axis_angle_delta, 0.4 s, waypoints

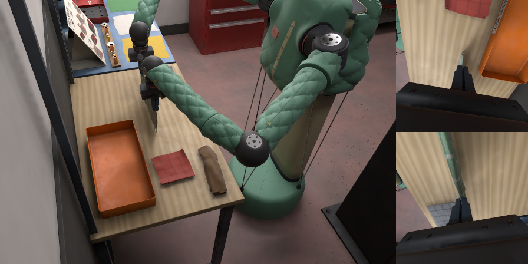R 753 -174 1018, 0 0 -100, 100 0 0, 3. L 753 91 1017, 0 0 -100, 100 0 0, 2. Base. Camera 967 1176 2011, -25 -65 -72, -95 31 5

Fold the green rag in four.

right position: -0.8 0.0 -0.8; rotation: 0.21 -0.98 -0.01 0.9; gripper: 0.0
left position: -0.8 -0.1 -0.7; rotation: 0.03 -0.95 0.32 1.2; gripper: 0.0
base: 0.0 0.0 0.0
